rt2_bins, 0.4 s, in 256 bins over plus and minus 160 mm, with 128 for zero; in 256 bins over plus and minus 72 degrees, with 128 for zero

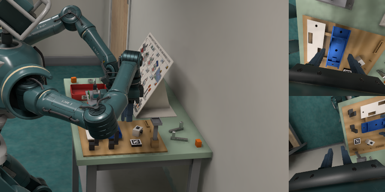R 368 -302 190, 0 -1 -100, 28 96 0, 26. L 416 -70 60, -2 0 -100, 97 -25 -1, 72. Base. Camera -293 -1592 930, 44 80 -41, 89 -46 7

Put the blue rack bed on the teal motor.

0 128 128 128 128 128 128 194 127 126 114 129 127 128 89 128 128 128
